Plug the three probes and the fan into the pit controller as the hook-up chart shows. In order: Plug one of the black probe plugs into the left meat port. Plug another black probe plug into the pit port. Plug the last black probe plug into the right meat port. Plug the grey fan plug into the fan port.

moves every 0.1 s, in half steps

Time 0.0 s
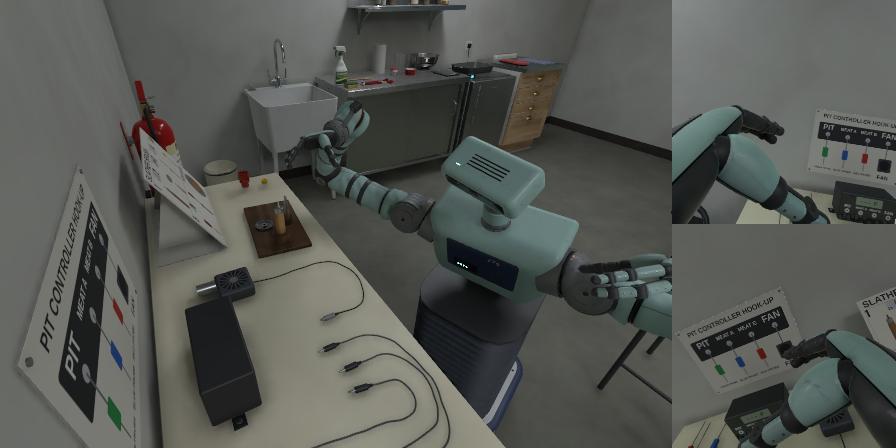C534 R487576424502533406400493495081t513490603i518589604m503590605e494622509 L584576332413537533548544576081t513510603i518411604m503411605e688620328

R503498501 L503498501
R503496503
R503490503 L501500502
R504484505e504486505 Le503496503
R504480505e507480510 L503498501e506492504
R504476505498500501500e507476512 Le509490505
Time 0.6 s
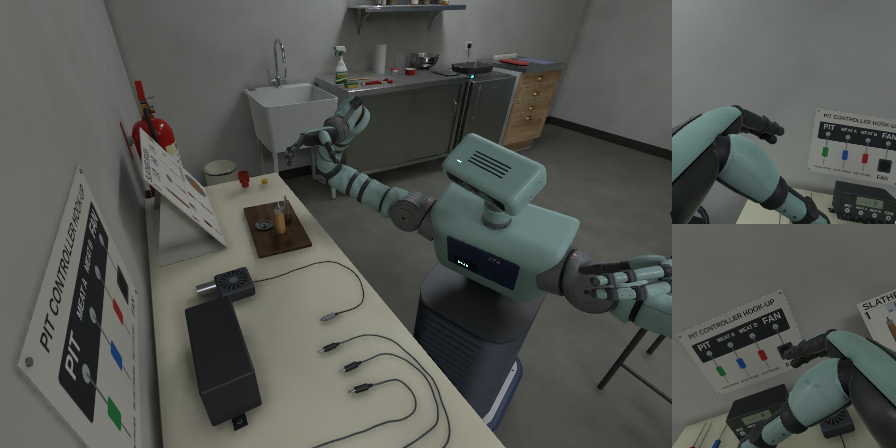C534 R487574424502533406400494495081t513490603i518589604m503590605e495619510 L584576332413537533548544576081t513510603i518411604m503411605e688620329

R504474505e510472513 Le509490505
R502472504e510466513 L500502500e509488507
R501468502e512460512 Le510486509
R503462501e513454516 Le513484510
R503462501e513454516 L503502501e511486510
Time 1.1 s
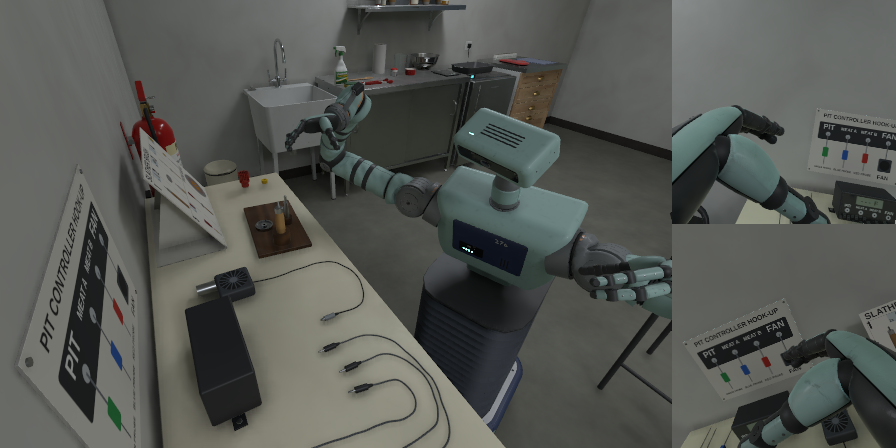C534 R488565425502533406400493495081t513490603i518589604m503590605e498609514 L584577332413537533548544576081t513510603i518411604m503411605e691617330

R503456503e517448519 Le512482512
R502458504e515450515 Le511486510
R501456502e515448513 Le508484509
R500458500e515448513 Le507486510
R501460502e513450514 Le507486510
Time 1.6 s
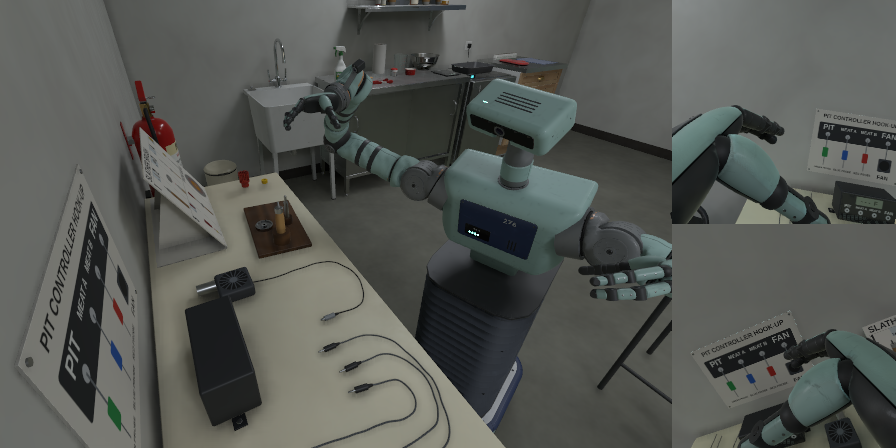C534 R488554425502533406400493495081t513490603i518589604m503590605e503595518 L584577332413537533548544576081t513510603i518411604m503411605e694613333

R501460502e513448516 Le507486512
R503458501e516444517 Le506488513
R501458502e515444515 L503498501e506488513
R500460500e515446513 Le504490514
R500460500e515446513 L501498502e504490514
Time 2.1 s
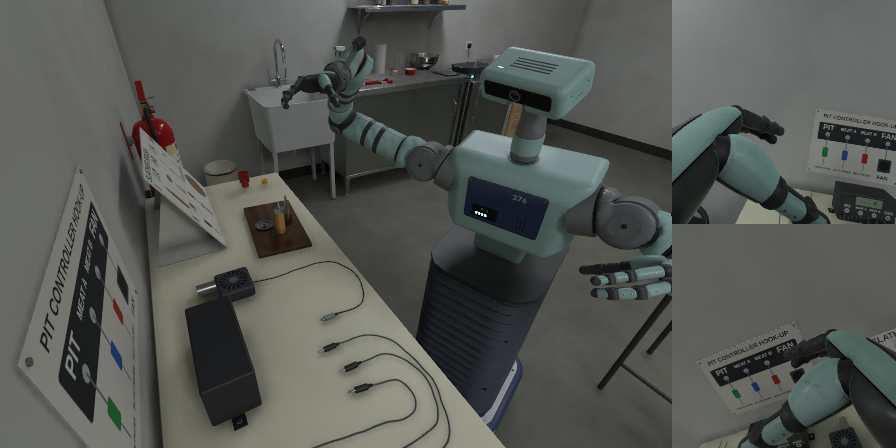C534 R488543425502533406400493495081t513490603i518589604m503590605e507580522 L584576332413537534548544576081t513510603i518411604m503411605e696610337

R501462502e515446513 Le502490514
R501466502e515448513 L503496501e503490516
R501468502e513450514 Le504488518
R501472502e511456510 Le503490516
R500476500e510462509 Le500492511
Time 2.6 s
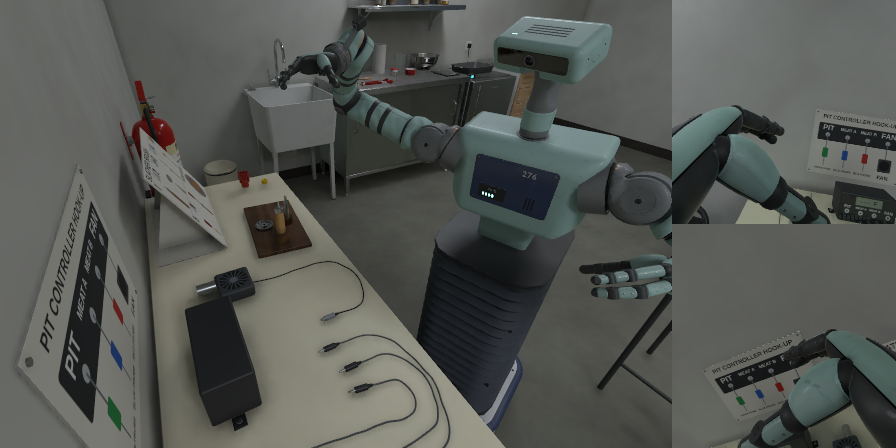C534 R488534425502533406400493495081t513490603i518589604m503590605e510567526 L584576332413537533548544576081t513510603i518411604m503411605e697607342

R500480500e509470505 L501496502e501494506
R500482500e505476502 Le500494504
R500486500
hold
hold
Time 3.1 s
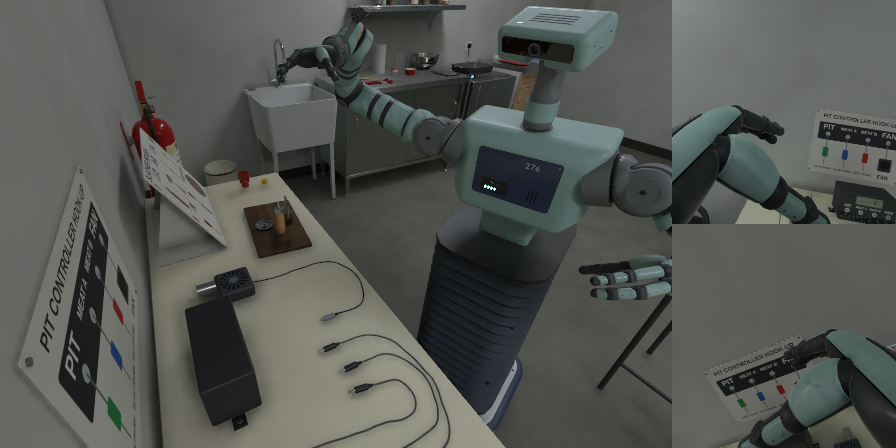C534 R487531424502533406400493495081t513490603i518589604m503590605e511562527 L584576332413537533548544576081t513510603i518411604m503411605e697607343

hold
hold
hold
B505498492
R503496501502500499500 B513494477
R496500500502500499500 B522490461
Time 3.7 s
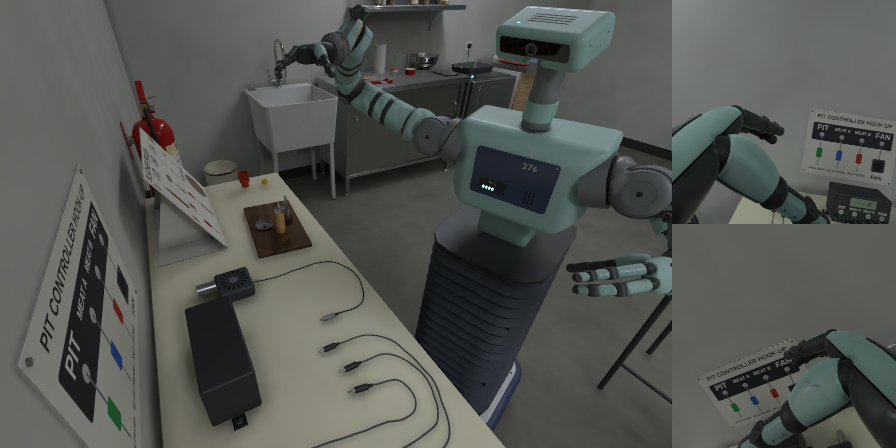C534 R484530429498533406400493500081t513490603i518589604m503590605e511561529 L576576333415537537551544574081t513510603i518411604m503411605e691607340

B530486448
B535483439
B537482435
R500496504 B536483436
B533485442
